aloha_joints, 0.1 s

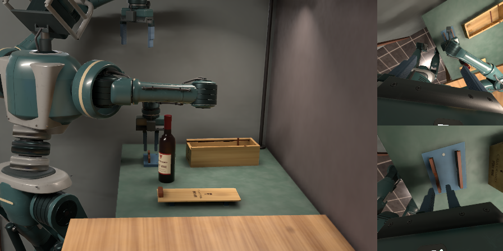R joints 88 52 -101 126 -99 81 37, 354 -185 905, 0 -1 -100, 61 -79 1, 28. L joints 134 -13 -84 53 129 -110 76, 348 -123 1295, 0 0 -100, 0 -100 0, 110. Torso joints 403. Base. Camera -1060 -1216 1486, 82 50 -27, 53 -85 3
[2.338, -0.220, -1.462, 0.930, 2.246, -1.925, 1.319, 1.00, 1.529, 0.912, -1.764, 2.191, -1.724, 1.413, 0.639, 0.26, 0.403, 0.000, 0.000, 0.000]

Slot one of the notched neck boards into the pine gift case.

[2.337, -0.219, -1.461, 0.931, 2.246, -1.924, 1.320, 1.00, 1.510, 0.911, -1.771, 2.181, -1.741, 1.396, 0.638, 0.26, 0.404, 0.000, 0.000, 0.000]
